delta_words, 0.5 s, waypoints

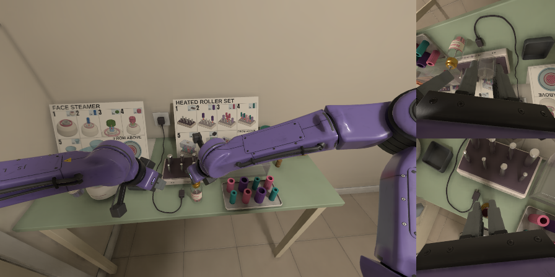R -44 456 352, -32 85 42, 80 0 60, 14. L -163 436 306, 17 90 40, -92 0 40, 30. Base. Camera 617, 0 64 77, 100 0 0

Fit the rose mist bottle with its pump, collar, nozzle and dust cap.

R left 3 down 12 away 4 tipright 1 close 14 L right 0 close 10 B500500500
